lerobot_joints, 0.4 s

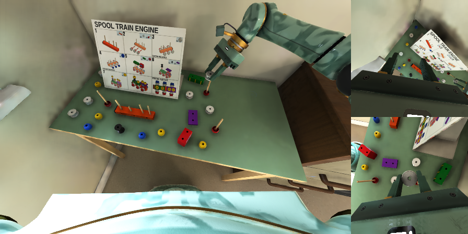R joints 99 36 -84 73 -95 96 -100, 598 -153 153, -13 50 -86, 97 26 0, 36. L joints 143 23 -109 13 -129 134 -47, 634 431 493, 30 5 -95, 27 -96 3, 58. Torso joints 212. Base. Camera 191 -1 488, 51 -1 -86, -1 -100 0
{"right_j1.pos": 99.0, "right_j2.pos": 36.2, "right_j3.pos": -84.5, "right_j4.pos": 72.6, "right_j5.pos": -94.7, "right_j6.pos": 96.3, "right_j7.pos": -100.4, "right_grip.pos": 33, "left_j1.pos": 142.7, "left_j2.pos": 23.1, "left_j3.pos": -108.6, "left_j4.pos": 12.9, "left_j5.pos": -128.7, "left_j6.pos": 134.1, "left_j7.pos": -46.7, "left_grip.pos": 53, "t1.pos": 211.9, "forward.pos": 0.0, "left.pos": 0.0, "turn_left.pos": 0.0}

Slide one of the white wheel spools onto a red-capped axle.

{"right_j1.pos": 100.7, "right_j2.pos": 36.8, "right_j3.pos": -87.3, "right_j4.pos": 60.2, "right_j5.pos": -94.3, "right_j6.pos": 102.8, "right_j7.pos": -115.3, "right_grip.pos": 24, "left_j1.pos": 142.5, "left_j2.pos": 22.5, "left_j3.pos": -108.8, "left_j4.pos": 11.5, "left_j5.pos": -128.8, "left_j6.pos": 134.4, "left_j7.pos": -47.6, "left_grip.pos": 53, "t1.pos": 211.8, "forward.pos": 0.1, "left.pos": 0.1, "turn_left.pos": 0.0}
